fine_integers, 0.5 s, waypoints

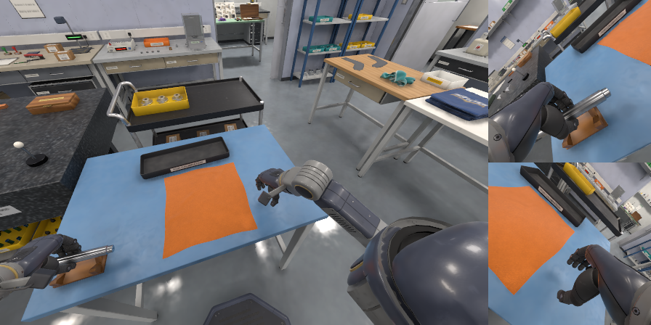R 412 -194 871, 3 1 -100, 98 21 3, 59, tips 15 10 124, 21 83 125, 4 84 125, -12 84 122, -27 87 110. L 378 370 866, 11 -1 -99, -99 2 -11, 13, tips 16 -28 123, 21 -58 125, 4 -55 125, -12 -57 121, -28 -72 109. Base. Camera 110 -22 1379, 67 -20 -72, -29 -96 0
41242,-19424,87104,19634,24258,375,5856,1474,1011,12440,2101,8336,12532,408,8396,12536,-1241,8447,12172,-2744,8664,10953,37837,37048,86626,-21425,21929,-1231,1334,1561,-2846,12317,2122,-5812,12467,431,-5548,12498,-1238,-5719,12052,-2765,-7169,10923,0,0,0

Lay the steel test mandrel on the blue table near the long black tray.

41252,-19482,87043,19641,24274,399,5858,1460,971,12441,2096,8335,12548,407,8389,12540,-1245,8427,12171,-2744,8670,10951,41603,25800,86777,-21477,21856,-1118,0,1681,-4856,11715,1993,-4468,11995,422,-4781,12198,-1261,-5708,12067,-2777,-7067,10911,-2,0,0
